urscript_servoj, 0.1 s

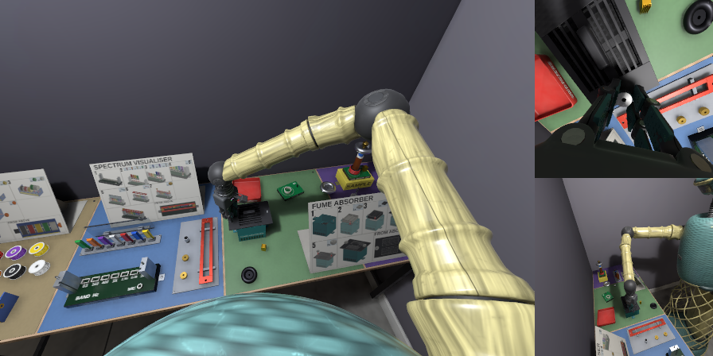R joints 99 2 60 99 -85 -59 32, 600 209 133, -1 0 -100, -88 48 0, 22. Torso joints 831. Base. Head 6 46. Camera 131 8 849, 69 7 -72, 10 -99 0
servoj([1.7223, 0.0304, 1.0419, 1.7210, -1.4771, -1.0343, 0.5521])
rq_move(205)
set_torso([0.831])
set_base([0.000, 0.000, 0.0000])
set_head([0.1007, 0.8001])

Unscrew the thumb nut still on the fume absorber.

servoj([1.7172, 0.0370, 1.0537, 1.7227, -1.4812, -1.0412, 0.1064])
rq_move(255)
set_torso([0.829])
set_base([0.000, 0.000, -0.0001])
set_head([0.1028, 0.8007])
